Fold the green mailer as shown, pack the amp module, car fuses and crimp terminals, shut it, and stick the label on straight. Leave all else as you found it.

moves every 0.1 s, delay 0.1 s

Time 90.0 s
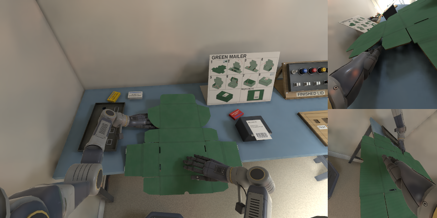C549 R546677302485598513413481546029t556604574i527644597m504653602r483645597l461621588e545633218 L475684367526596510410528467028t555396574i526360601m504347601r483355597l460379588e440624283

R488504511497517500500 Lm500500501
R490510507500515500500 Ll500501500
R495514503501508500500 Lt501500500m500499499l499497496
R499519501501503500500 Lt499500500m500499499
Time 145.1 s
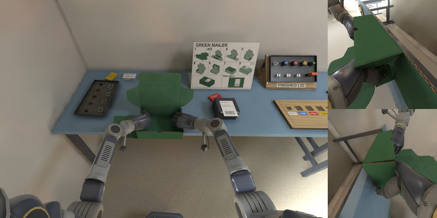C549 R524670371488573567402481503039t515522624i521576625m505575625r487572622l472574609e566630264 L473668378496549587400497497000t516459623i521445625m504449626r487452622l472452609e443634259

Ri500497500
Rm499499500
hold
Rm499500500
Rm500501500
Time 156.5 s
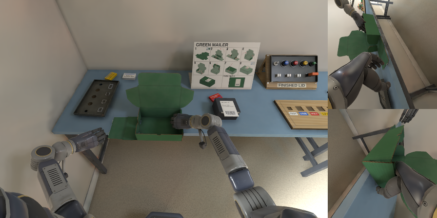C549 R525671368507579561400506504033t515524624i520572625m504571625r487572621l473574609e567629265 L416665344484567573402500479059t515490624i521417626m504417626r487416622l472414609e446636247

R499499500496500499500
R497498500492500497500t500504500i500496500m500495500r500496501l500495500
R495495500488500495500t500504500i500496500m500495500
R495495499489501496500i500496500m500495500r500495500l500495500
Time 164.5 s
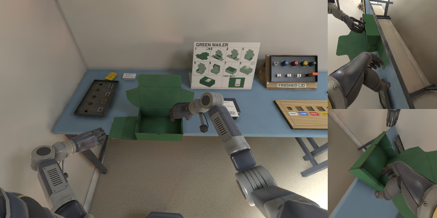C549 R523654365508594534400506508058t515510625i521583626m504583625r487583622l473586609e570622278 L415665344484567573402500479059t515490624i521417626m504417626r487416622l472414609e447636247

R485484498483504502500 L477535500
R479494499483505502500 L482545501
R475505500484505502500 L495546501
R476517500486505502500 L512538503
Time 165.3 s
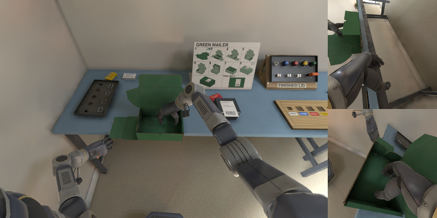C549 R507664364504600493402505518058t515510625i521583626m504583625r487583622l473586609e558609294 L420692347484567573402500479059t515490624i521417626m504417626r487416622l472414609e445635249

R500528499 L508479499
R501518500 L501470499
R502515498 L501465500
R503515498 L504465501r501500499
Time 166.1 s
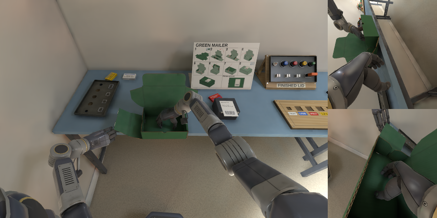C549 R506673366501600495402501518055t515510625i522581625m505580624r487583622l473586609e554609296 L427667348484566573402500479059t515490624i521417626m504417626r489417621l472414609e449636245

Rm499507503 L523473509504507500500
Ri499506501m499508503 L525478513504508500500
Rm498508503 L526484516504509500500
L527489519504509501500r499499501
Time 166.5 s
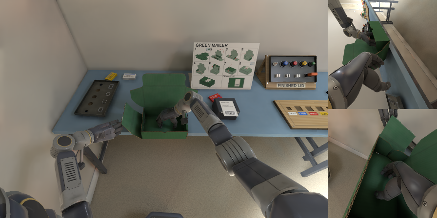C549 R506673367500600495402501518056t515510625i522581626m505581624r487583622l473586609e554609297 L438656352492562578401501490059t515490624i521417626m504417626r488416621l472414609e448636246

Ri498506500m498509503 L528491522504509501500
Ri498507500 L528490522504507500500
Rm498510503 L528487520502504500500r500501500e490499512
L526483521501502500500
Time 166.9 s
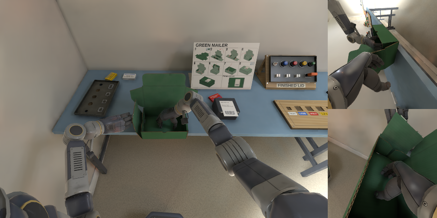C549 R506673366500600495402501517056t515510625i521582626m504581624r487583622l473586609e554609296 L451650361501557582400500502059t515490624i521417626m504417626r487415622l472414609e445636252

Ri499507500m498511503 L524481522m500500499
L525486518
L525495512499500500500
Rm498512504 L526509507496500500500m499499500
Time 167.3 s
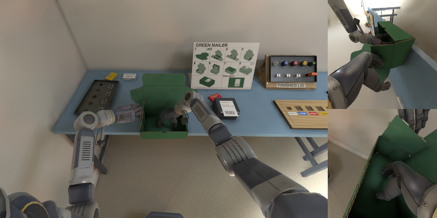C549 R506672366500600495401501517057t515510625i521583626m504582624r487583622l473586609e555609296 L462643369502557582400500503058t515490624i521417626m504417625r487416622l472414609e441634258

L524522505493500500500t500495501i500504500m500503501r501504500l500506500
Ri500506499 L517530504489500500500t500494501i500505500m500504501r501505500
Rm498513503 L509535504486500500500t500491500i501505500m500508500r500508500l500507500
Ri501501500 L503536505484500501500t500496500i501505500l500506500
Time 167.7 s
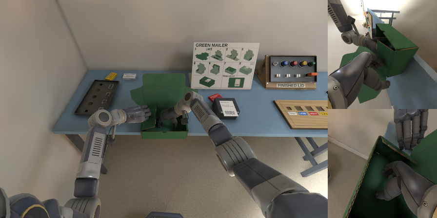C549 R506672367500600496402501517059t515510625i520588625m504581625r487583622l473586609e554609297 L471652370502567574400501503050t515486625i520421625m504420626r488420622l472420609e441634262

Ri501496501m497515504 L499533505485500503500t500496500i501505500m500505500r500506500
Ri500495501 L495531504486500505500t500496500i501500500m500503500
Ri500494500m497516504 L492528504487499506500t500494499i501504500m500501500r500504500l501503500
Ri500493500 L491519503490499504500t500494498
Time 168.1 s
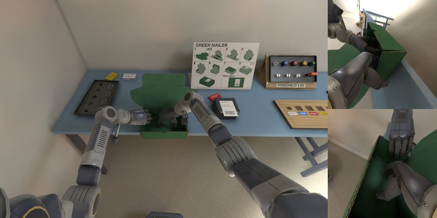C549 R506672366500600496402501517059t515510625i521588626m504581624r487583622l473586609e554609296 L471665371499581559400497503041t516480625i520422626m504426625r488427622l472425609e439631270

Rm497517504 L491512502494499503500t500495499i500508499
Ri500496500 L490511502496499503500t500496499m501503499r500503499
L489511502498500502500t500496499i501510499m501504499
Ri500501500 L487511501501499499500t500496499
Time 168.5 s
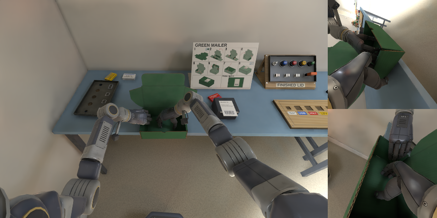C549 R506672367500600496402501517057t515510625i521581626m504583625r487583622l473586609e554609297 L470667372497585553400495503037t516474623i520420625m504423625r487428622l473427609e438630275

Ri500502500 L486511501503498495500t500496499i501511499m500505499
Rm497510503 L489509500505499492500t500496500i501511499
Rm497506503 L491507499507499491500t500496500
Ri500501500m497503503 L492506498508499490500t500493499i501513499m501506500l500502500
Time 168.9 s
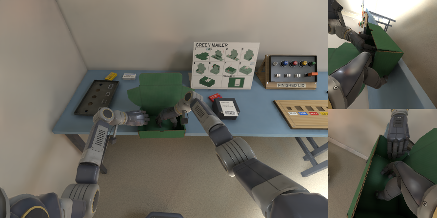C549 R506672367499600497402500518062t515510625i521582625m504593626r487583622l473586609e554609296 L468669372505581559400505502029t516469622i520424625m503426625r487430621l473427609e438631271

Rm498499503 L492504499508499490500t501493498i501514498m501507499r501502500l500504500
Rm498496502 L492503500508499489500t501492498i501514498m501508499l500505500
Rm499492502 L493502500508499490500t501493497i500514497m500508498r500502500l500505500
Rm499489502 L493501500505499494500t501492497i500514497r500503499
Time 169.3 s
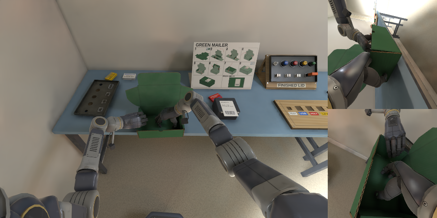C549 R506672367499600497402499518065t515510625i521583625m503597626r487583622l473586609e554609296 L468669372518571568402521503020t516463621i521428625m504429625r488431622l473431609e439632266

Rm499486502 Lt501490497i499514497m500508498l500503500
Rm500484501 Lt501489496i499514497l500501500
Rm500481501 Lt501487496i499515497m500508498
Rm500479500 L494501500t501486495i499517496m500509498
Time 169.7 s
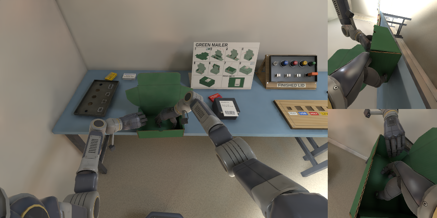C549 R505672367499600497402499518064t515510625i521583625m503596626r487583622l473586609e554609295 L468669371519570569403524503019t516463621i521429626m504430625r488431621l472433609e440633265

Rt501504500i500497500m500494501r500501500 Lt501485494m500510497
Rt502522497i500489499m501494500 Lt502484494i499518495m500511497
Rt503538491i500481497m501490500 L500500500500500500500t502483493i500519495r500503499
Rt504541487i500480496m501484499 Lt502481492l501501500
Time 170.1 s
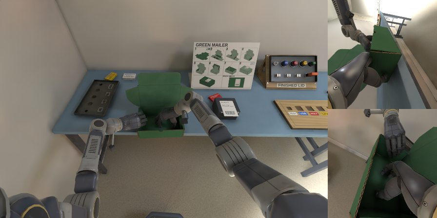C549 R506673367500600497402500518052t515520624i521576625m504597624r487584622l473586609e554609296 L468669371519570569403524503018t516463622i521430626m504431626r488432621l472433609e440633265

Rt502525491i500488498m501479500 Lt502479491l500501500
Rt501507497m501477499 Lt503478490i499519494r500502500
Rt499497502m500477500 L501500500500500500500
Rt500497502 Lt503477490i499520494m501511496l500501500
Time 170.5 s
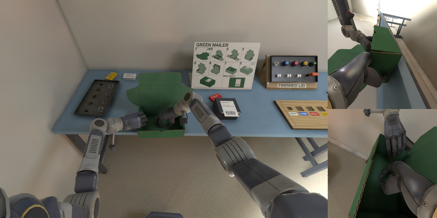C549 R506673366500600497402500518009t518551615i521562623m504588623r487584622l473586609e555609295 L469669371519570568403524503018t516464622i522431626m504432626r488432621l473434609e441633264

Lt503475489r500503500
Rr500499500 Lt503474488i499520493l500502500
Rt500501500 Lm500510496
Rt497466508i500520503m500501503r500493500l500496500 L498501500501500500500t501487495i499510497m500505498r500501499l500501500
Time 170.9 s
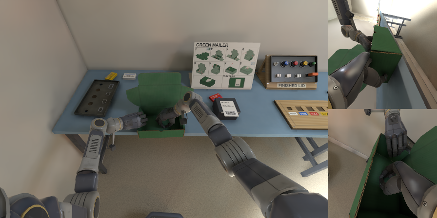C549 R506673366501600497402501518005t518549616i521561623m504577622r487585621l473586609e555609295 L469669371519570568403524503017t516464622i522431626m505432626r487433622l473435609e441633265

Rt497462508i500529502m500508504r500496500l500499500 L495501500502499500500t500501500i500499500m500499500r500499500l500499500
Ri500532502m501509505l500501500 Lt500502500i500498500m500498500r500498500l500498500
Rt499484501i500528500m500508504r500502500 Lt500503500i500498500m500498500r500497500l500497500
Ri500521499m500507503r500503500 Lt500504500i500497500m500497500r500496500l500496500
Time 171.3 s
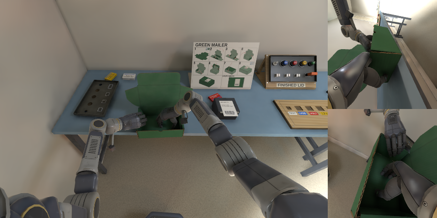C549 R506673367501600496402502518054t515513624i521582625m504581624r487581621l473585609e554609296 L467669371519569569403523503022t516466622i522428626m504430626r487431622l473433609e440633265

R499500500500500500500t500498500m500507503 L499501501500500500500t500508501i500497499m500496499r500495500l500493500 B500500500
Ri500494501m500508504 Lt499509502r500497500l500494500
R500501500i500487502m500508503 Lt499508502i499501499r500499500
Ri500487501 Lt499505501m500501500r500501500
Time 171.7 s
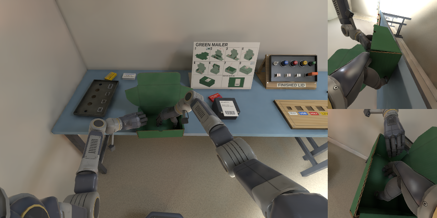C549 R506672366499600497402500518064t515510624i521594625m505584626r487584621l473586609e555610294 L468669371519570569403524502035t516474623i522424625m504425625r487426622l473426609e440633264

Rm499505501 Lt500503501i499503500
Ri500497500 Li500504500
L497501499t500501500
L494502499i500504500
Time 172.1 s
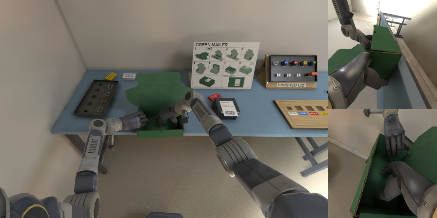C549 R506672367500600497402500518059t515510624i521584625m504584626r487584621l473586609e555609295 L467669371519570569403524503038t515478624i521425625m504426625r487427622l473426609e440633264

Rm499503500 L497502500496499504500i500504500
L501502501490499509500i500504500
Rm499500500 L505501502487499512500
L508500504486498513500m500501500
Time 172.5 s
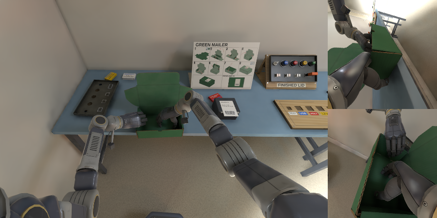C549 R506672367500600497402500518060t515510624i521583625m504587626r487584621l473586609e555609295 L467670371512578562401515500037t515478624i521426626m504426625r487427622l473426609e440632266

Rm499499500 L508501504486498513500i500503499
Rm500498500 L508501503486498512500t500499500m500502500r500502500l500502500
L506500501490499510500t500496500i500501500m500505500r500505500l500505500
Rm500497500 L502500500494500506500i500499500r500505500
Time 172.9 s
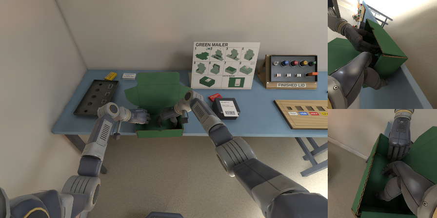C549 R506672366500600497402501518060t515510624i521583625m503587625r487584621l473586609e555609294 L470670372494589544400495496035t515478624i521429625m504428625r487429622l473427609e439629275

Rm500497500 L500500499497500502500t500496500m500505500r500505500l500505500
Rm501497500 L498500499t500497500m499500500r500505500l500505500
Rm501496500 L498500499500500499500t500497500i500499500r500505500l500505500
L497500499500500497500t500497500r500505500l500505500
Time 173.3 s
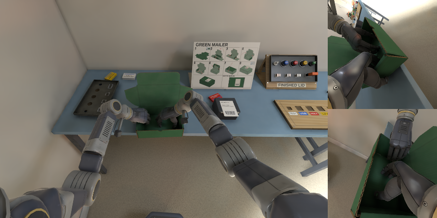C549 R506672366500600497402501518060t515510624i521583625m504586625r487584621l473586609e555609294 L469671371491591541400492496030t515473624i521427625m504431626r487435622l473433609e438627278

L496500500501500494500t500496500r500500499l500505500
Rm500496501 L496499500502499491500l500505500
L496499499502499490500i500501500m501502499r500498499l500498500
L496499499502500489500t501483494i500510498m501507498r501502499l500493500
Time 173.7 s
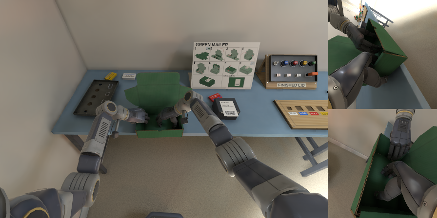C549 R506672366500600497402501518059t515510624i521583625m504584625r487584621l473586609e555609294 L468671372500591542400502496027t515470624i521427625m503430626r487434621l473439609e438627277

Rm500496500 L496498500503500489500t503469486i500518496m501511496r501505499
L497497500503500489500t504464481i499521494m500514495r501507498
L498497500502500493500t504466483i499519494r500508498l500500499
Lt504468484i499519494m500514495r500509497l500502500
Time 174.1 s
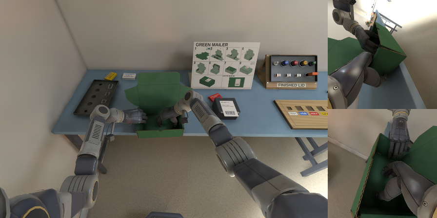C549 R506672366500600497402500518058t515510624i521583625m504582625r487584621l473586609e555609294 L467671372515588545402518496014t515462622i521434624m504433625r488433621l473432609e438628275

L501497499500499499500m500512496r500509497
Rm500501501 Lt504473486i500511497m500510497r501508498l500503500
Rm500502501 L501498500i500511497l500504499
Rm500503501 Lt504471485i500512496m501511496r501508498
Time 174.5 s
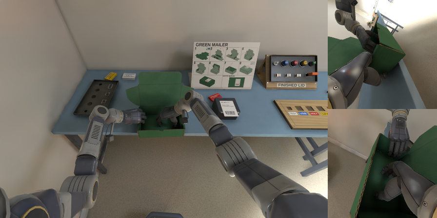C549 R506672367500600497402500518057t515510624i521583625m504580625r487584621l473586609e555609294 L467670372515588545402519496004t516458621i521440623m504438624r488436621l473433609e437628275

Rm500504501 Li499513495r500509497
Lt504470484m501511496
Rm500505501 Lt504471485i499512496
L502498500505499503500t503477489i500508497m500509496
Rm501505501 L504497501511498508500t502482492i500506498m500507497r501507498
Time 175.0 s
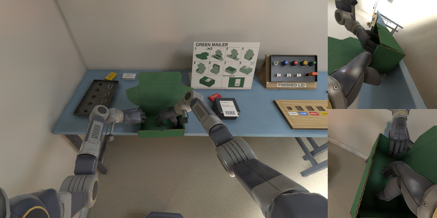C549 R506672367500600497402501518057t515510624i521584625m504581625r487584621l473586609e555609294 L467670372515588545402519496004t516458622i520440623m504439625r487437621l473434609e437628275

Rm501506501 L505497501514498510500t502485494i500504499m500506498
R501501496t500503500i501497500m501500501r500497500l500497500 L505498500514498510500t501487495i500502499l501501500
R505488504500499499500t500511500i500489500m500497501r500489500l500489500 L505500500512498508500t500488495m500505498l500500501
R511469514501498499500t500502500i500499500m500500501r500494500l500494500 L503501499508499506500t500488496i500501500m500504498
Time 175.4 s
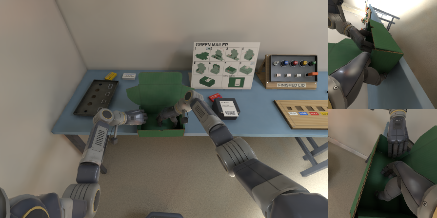C549 R506672367500600497402500518057t515510624i521583625m504582625r487583621l473585609e555609294 L468670373502580559400505496005t517460623i521440624m504440625r488439621l473436608e440631269

R513454513505494499500t501506500i500498500m500497500r500495500l500495500 L501506498504499503500i500502500m500505498r500504499
R513451504508491498500t501512498i500495499m500494499r500497500l500497500 L500512498t499491497i500502500l500501500
R518465500512491498500t500504500i500495500m500495500 L500512497t499490496i500503499
R525484500515492499500t500502500i500495500m500495500 Lt501487495i500504499m500504499r500501500
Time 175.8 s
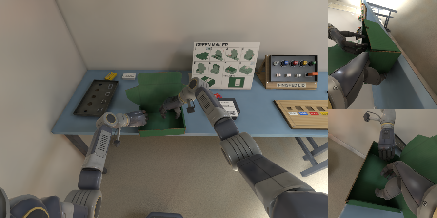C549 R511655371502600504401501510043t515519624i521577625m504578625r487575621l473577609e559606297 L469670374497576565400501495005t516459623i521439624m504440625r487440621l473435609e441632266

R528496502517493499500t500500501i500499500m500499500 L500515498l500501500
R527499504518493499500t500509499i500496500m500498500r500496500l500497500 L500518498
R520508503518494499500t500503500i500495500m500495500r500495500l500495500 L500518497t501488496
R512519503518496500500t500503500 Lr500503499
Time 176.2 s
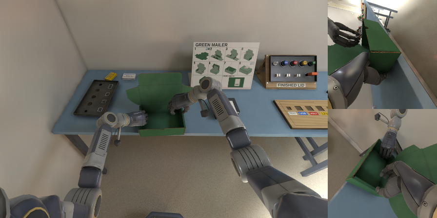C549 R522650374501595530400502499034t515524624i521572625m504574625r487572621l473574609e567613290 L468671375497577564400501494005t516459622i521439624m504439625r487439622l473437609e440632268

R505528503517497500500i500496500m500495500r500497500l500497500 L499514496503501501500
R502533502516498500500i500499500m500500499l500498500
R500533502514499501500t500507498i500496499m500498499 L499513497
R499529502511500501500t500499500i500499500m500500501r500497500l500497500 L500512497
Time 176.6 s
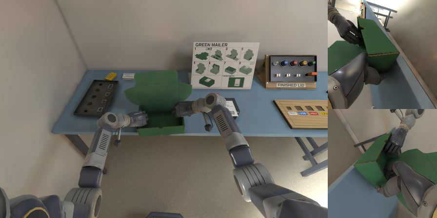C549 R526661376500584554400503495026t515527624i521567625m504568625r487567621l473570609e567622279 L468672375497577564400500494005t515459623i521439624m503439625r487439622l473437609e441632268

R499518501506500500500t500503499i500498499m500498500r500495500l500495500 L500510497
R499507500503500500500t500500501i500497500m500496500l500495500 L499509497
Ri500497501m500495500r500495500l500495500 L498508497
Rt500501501i500498501r500495500l500495500 L498507496l500501500
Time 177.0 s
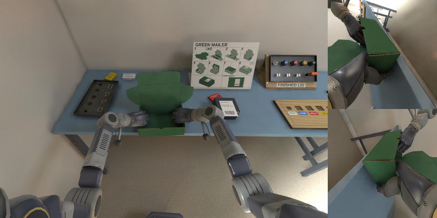C549 R526669377499578563400502495021t515530623i521564624m504567625r487563621l473565609e566625274 L468672375496577564400499494005t515459623i521439624m503439625r487439622l473437609e440632267

Rt500503500i500496500m500496500r500495500l500495500 L498501496m501505498
Rt500504500i500494500m500495500r500495500l500495500 L499495497
Rt500504500m500495500r500495500l500495500 L499494498
Rt499499500i500495500m500495500r500495500l500495500 L499495498t501490496i500503499m500504498
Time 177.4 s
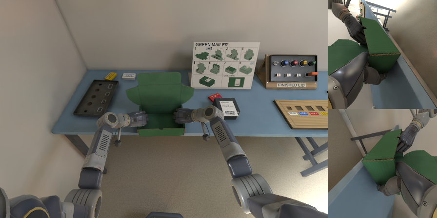C549 R526669376499578563400502495013t516532624i521559625m504561625r487557621l473559609e566625273 L469671373496576564400499495006t515459623i521439624m504439626r487439622l473438609e441632266

Ri500494500m500495500r500495500l500496500 Lt501488495i500504499m500505498l499501500
Ri500494500m500495500r501500500
Ri500498499m500495500 Li499505499m500506498
Rt500504500i500496499m500500499r500499499l500496500 Li499505498r501503499l500501500
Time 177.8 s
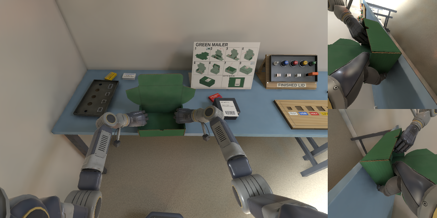C549 R526669376499578563400502495009t515530624i521554626m504555625r487553622l473554609e566625273 L468669373497575566400500495005t515459623i521439624m504439626r487439622l472438609e441632265

Rt501510498i499494498m500499499
R501500499t502516495i499490496m500498498r500498499 L500500499t501487495i500505498
R501501500498500500500t502517494i499489495m500497498r501498499 L500501500498500500500
R501503501497500500500t502518494i499488495m500496498l501498499 L500503501497500499500
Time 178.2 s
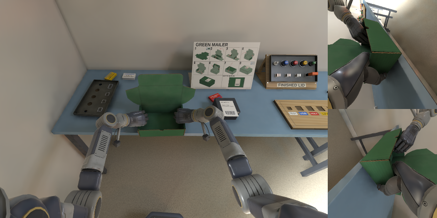C549 R526669376499578563400503495005t515533624i521553626m504554625r487553621l472551610e566625273 L468670373497575566400500495005t515459623i521439624m504439626r488439622l472439609e441632265

R500504501497500500500t501517495 L500503501497500499500
R500503500497500500500 L500503500497500500500
Lr500502499l501502500
hold
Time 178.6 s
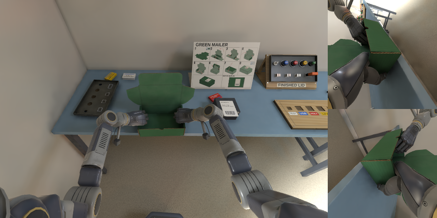C549 R526671377499581559400503494004t515533624i521553626m504553624r488553621l472551610e566624276 L468671374497579562400500496005t515459623i521439624m504439626r488439622l472438609e440631268

hold
B501500500
B507500501
B516500502
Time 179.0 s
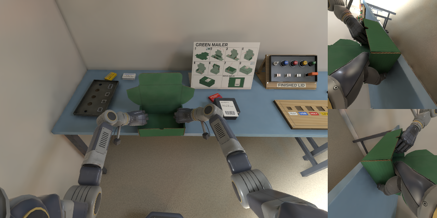C549 R526671377499581559400503494004t515533624i521553626m504553624r488553621l472551610e566624276 L469671374497579561400499496005t515459623i521439624m504439626r487439621l473439610e440631269

B525501503
B534501503
B541501504
B546502505
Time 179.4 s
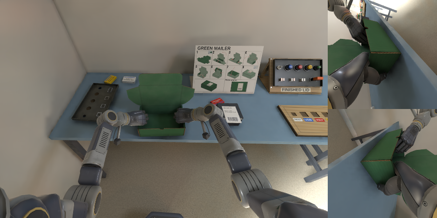C549 R526671377499581559400503494004t515533624i521553626m504553624r488553621l472551610e566624275 L469671375497579561400499496005t515459623i521439624m504439626r487439621l473439610e440631267

B550502506
R500499499 B552502506
Rm501497499r500499500l502498499 B553501506
B552501505
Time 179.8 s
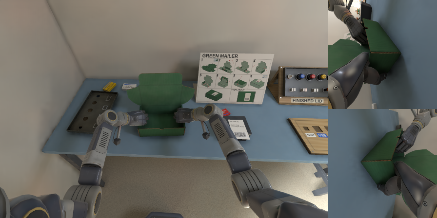C549 R526671377499581558400503494004t515533624i521553626m504553624r488553621l472551610e566624273 L469671374497579561400499496005t515459623i521439624m504439626r487439621l473439610e440631266

B550501505
B545502505
B539502504
B532501503
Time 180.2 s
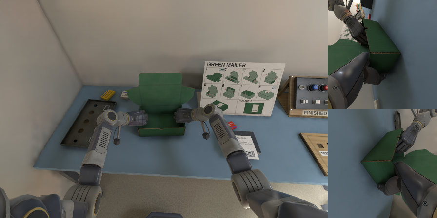C549 R526671376499581558400502494004t515533624i521553626m504553625r488553622l473551609e566624273 L468671373497579561400499496005t515459623i521439624m504439626r487439621l473439610e440631265

B525500503
B516500502
hold
hold
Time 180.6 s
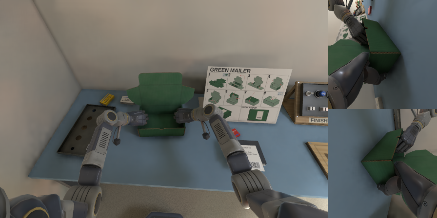C549 R526671376499581558400503494004t515533624i521553626m504553625r488553622l473551609e566624275 L468671373497580561400499495005t515459623i521439624m504439626r487439621l473439610e440631267

hold
hold
hold
hold
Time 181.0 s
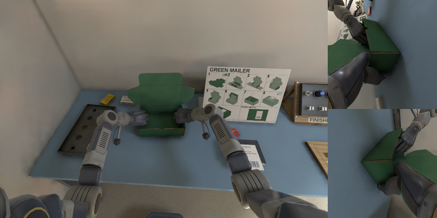C549 R526671377499581559400503494004t515533624i521553626m504553625r488553622l473551609e566624277 L469671374497579561400499496005t515459623i521439624m504439626r487439621l473439610e440631269

hold
Lt502488496r500501500l500502499
hold
hold
